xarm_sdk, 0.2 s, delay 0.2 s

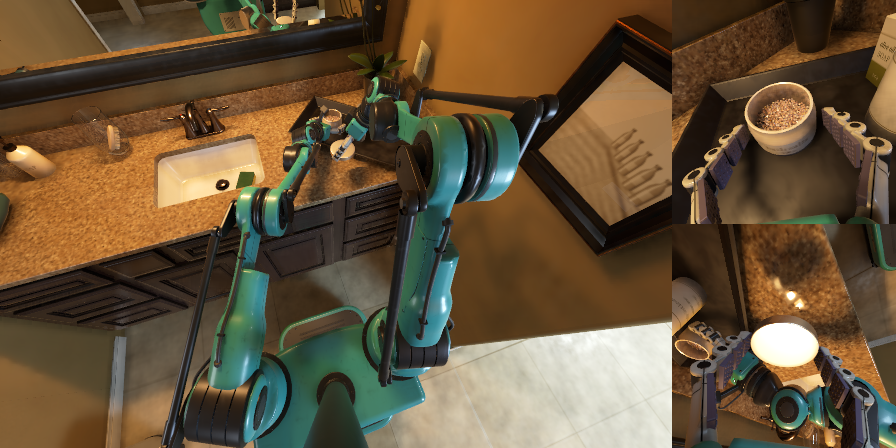R 633 -240 1024, 30 28 -91, -68 73 0, 85. L 872 -269 923, 67 -58 -46, -65 -76 0, 96. Camera 38 -22 1662, 45 -14 -88, -31 -95 0
right.set_servo_cartesian([633.3, -240.3, 1024.3, -179.9, 24.2, -137.0])
right.set_gripper_position(621)
left.set_servo_cartesian([872.3, -269.4, 922.9, -179.9, -62.4, -40.6])
left.set_gripper_position(705)

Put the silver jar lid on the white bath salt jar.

right.set_servo_cartesian([633.1, -240.2, 1024.4, -180.0, 24.2, -137.0])
right.set_gripper_position(513)
left.set_servo_cartesian([875.4, -271.8, 920.0, -180.0, -62.4, -40.6])
left.set_gripper_position(485)
